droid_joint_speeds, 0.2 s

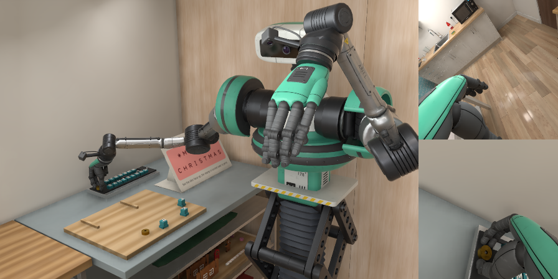R joints -25 46 52 76 18 -75 62, 160 -798 38, 0 1 -100, -22 -97 -1, 27, tips 16 25 124, 25 65 125, 7 68 125, -10 40 58, -22 40 52. L joints 91 29 -31 77 46 -113 21, 561 248 494, 0 0 -100, -100 0 0, 96, tips 15 12 123, 21 -106 124, 4 -106 125, -13 -107 122, -28 -104 102. Torso joints 343. Base. Camera 1192 578 728, -75 -59 -29, -61 79 -3

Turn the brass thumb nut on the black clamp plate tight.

[-0.51, -0.15, 0.39, 0.07, 1.08, 0.95, -1.89, 0.72, 0.000, 0.000, 0.000, 0.000, 0.000, 0.000, 0.000, 0.000, 0.000, 0.000, 0.000, 0.000, 0.000, 0.000, 0.000, -0.01, 0.00, 0.00, 0.01, 0.00, 0.00, 0.00, 0.00, 0.000, 0.000, 0.000, 0.000, 0.000, 0.000, 0.000, 0.000, 0.000, 0.000, 0.000, 0.000, 0.000, 0.000, 0.000, 0.002, 0.000, 0.000, 0.00]
